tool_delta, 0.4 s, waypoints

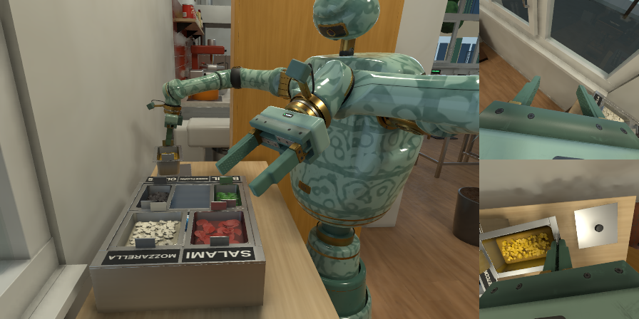R -285 348 1156, -17 98 -2, -22 -2 98, 3. L 5 157 373, -71 50 -49, -57 -1 82, 72. Base. Camera 541, 1 34 94, 100 -2 0

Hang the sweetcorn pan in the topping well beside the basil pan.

R491433434500500506497 L500500500 B500500500
